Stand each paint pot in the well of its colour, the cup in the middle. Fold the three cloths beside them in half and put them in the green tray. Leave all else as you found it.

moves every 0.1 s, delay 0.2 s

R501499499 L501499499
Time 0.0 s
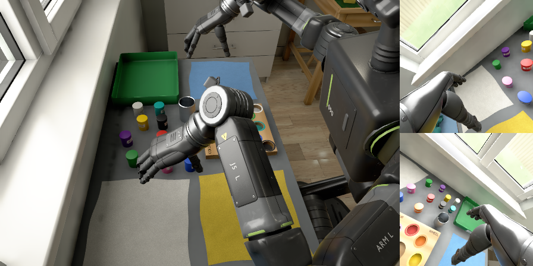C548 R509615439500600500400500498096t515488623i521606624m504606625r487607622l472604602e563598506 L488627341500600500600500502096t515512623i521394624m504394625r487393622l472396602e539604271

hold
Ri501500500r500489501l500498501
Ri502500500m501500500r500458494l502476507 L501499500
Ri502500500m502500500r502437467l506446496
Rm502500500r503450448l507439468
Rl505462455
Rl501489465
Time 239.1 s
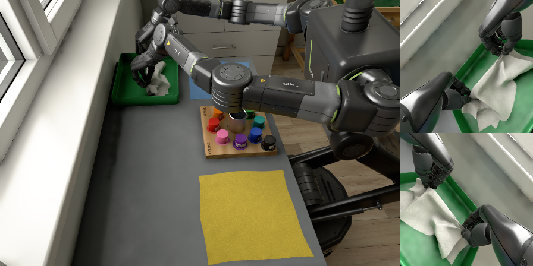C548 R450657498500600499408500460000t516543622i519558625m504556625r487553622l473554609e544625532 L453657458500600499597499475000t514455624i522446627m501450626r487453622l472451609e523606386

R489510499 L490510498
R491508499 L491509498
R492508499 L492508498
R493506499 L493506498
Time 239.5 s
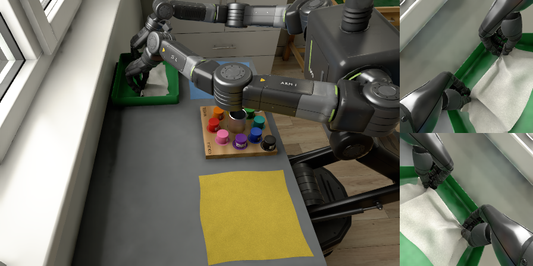C548 R445662498500600499408500460000t516543622i519558625m504556625r487553622l473554609e542626529 L449661458501600499597499475000t514455624i522446627m501450626r487453622l472451609e525609391

R494505499 L495505498
L498502498
R500499499
R501498499
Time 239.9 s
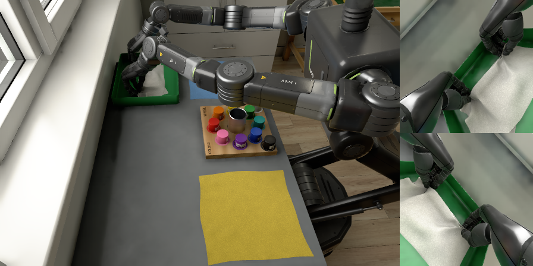C548 R442665497500600499408500460000t516543622i519558625m504556625r487553622l473554609e539627525 L445665458501600499597499475000t514455624i522446627m501450626r487453622l472451609e527611397

hold
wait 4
L503499498
hold
hold
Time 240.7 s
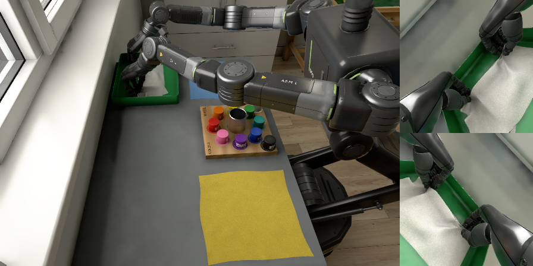C548 R442665497500600500408499460000t516543622i519558625m504556625r487553622l473554609e539627525 L445665458500600500597500475000t514455624i522446627m501450626r487453622l472451609e527611397

L502498498
R500499499 L502499498500501500500
R498499499 L501499498500502500500
R496500499 L500501498500502500500
R496501499 L499501498500502500500
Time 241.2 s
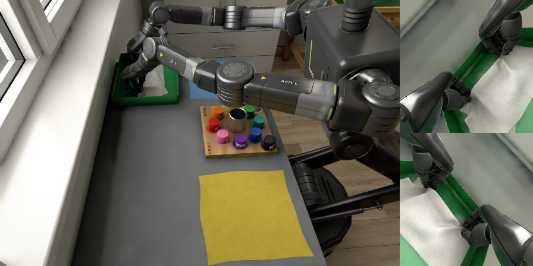C548 R442665497500600500408499460000t516543622i519558625m504556625r487553622l473554609e539627525 L445665457500600499597500474000t514455624i522446627m501450626r487453622l472451609e527611397

R497501499t503523488i501483493m501493497r500500499l500501500 L499501498500502500500t505472485i497521491m503509495r500498500l500498500
R498499499500500500500t501509496i501492497m500499499r500505500l499506500 L500499498500503501500t503489494i498507497m503501497r500493500l499491501
R499498499t499492501i501503500m500506500r501507499l498511500 L501499498500503501500t502510499i499494498m501490499r499484500l499485501
R499498499t498485502i499507500m500508500r501508499l500509500 L501498498500502500500t502517501i499493498m501489500r500487500l500484500
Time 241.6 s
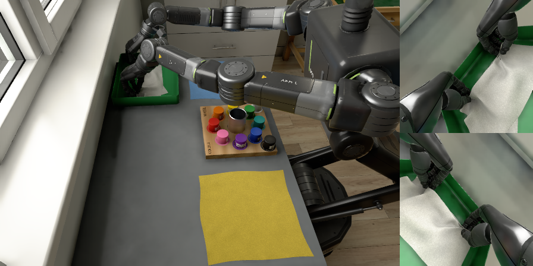C548 R440666497500600499408500460000t516543622i520558625m504557625r487553622l473554609e538627524 L444666457501600499596499472000t513454624i522446627m501450626r487453622l472451609e528611399

R498499499t498483502i500508500m500508500r500509500l500508500 L501498499501502500500t501519501i499488498m501487500r501493499l501490499
R498498499t499490501l501505500 L502498499501503500500t500512501i500491500m501492500r501494500l501495499
R498498498t500497500i500502500m500501500 Lt500503500i500496501m501496500
R498497498 L502498497500502500500
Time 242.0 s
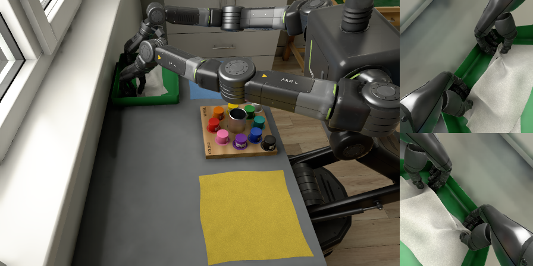C548 R439666497500600499408500460018t515531624i521564625m504564625r488562621l472565609e537627522 L444665457500600499595500468015t515469624i521438625m503438625r487439622l472434610e529611400

R498496499 L502495498i500501500m500501500
R499492499 L502492499
R502488499i500499500 L503489499
R505485500 L505485498e497490494
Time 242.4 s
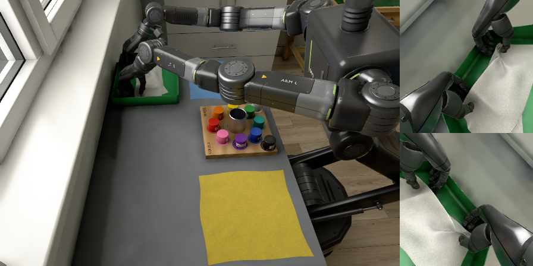C548 R438665497500600499408500460023t515528624i521566625m504565625r487566621l472568609e535626521 L443665457500600500594500465023t515472624i521434626m504434625r488434622l473432609e528611400

R507482500 L507481498e494489488
R509479500 L508479498
R508484499 L508484499
R505491500 L505491498
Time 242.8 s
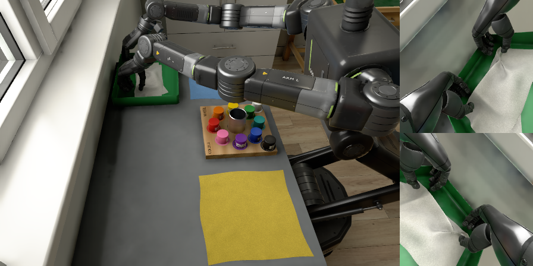C548 R439659497500600499408499460023t515528624i521565625m504565625r487566621l472568609e536624523 L444659457500600500594500465022t515472624i521434625m504435625r488434622l473432609e526607395

hold
R501498499 L502498499
hold
R504497498t500504500i500496500m500496500r500495500l500495500 L505494497
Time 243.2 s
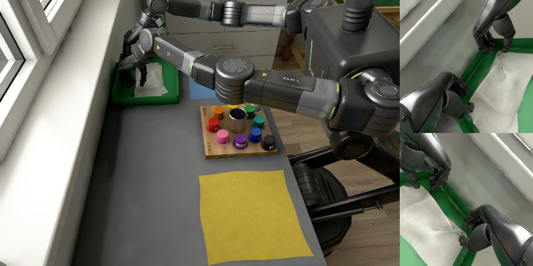C548 R441656497500600499408500460023t515528624i521565625m504565625r487566621l472568609e537623524 L445656457500600500594500465022t515472624i521434625m504435625r488434622l473432609e525606393

R508496496 L510487493
R512495494t500504500i500496500m500496500r500495500l500495500 L514478489500499500500
R514494493t500503500i500496500m500496500r500495500l500495500 L518473486500499500500
R516494493t500503500i500496500m500496500r500495500l500495500 L522472481500499500500
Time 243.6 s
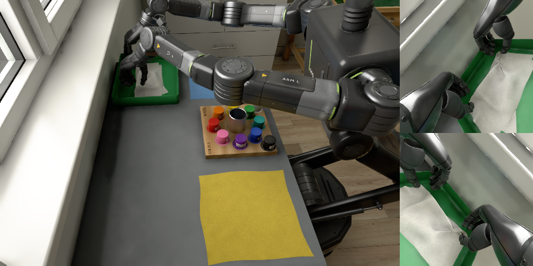C548 R442655496500600499408500460016t515531624i521562625m504562625r487562622l472564609e538624526 L448653456500600500594500466022t515472624i521434625m504435625r488434622l473432609e523603386

R518494491t500503500i500496500m500496500r500495500l500495500e508499510 L526474475500499500500
R519493489t500504500i500496500m500496500r500495500l500495500 L529477470t500506500i500494500m500494500r500494500l500493500
R519494486i500496500m500496500r500495500l501495500 L532479464500499499500t500512500i500488500m500488500r500490500l500488500
R518496483500502499500t500504500i500496500m500496500r500496500l501496500 L533482460500498499500t500516500i500484500m500485500r500486500l500485500e503488451
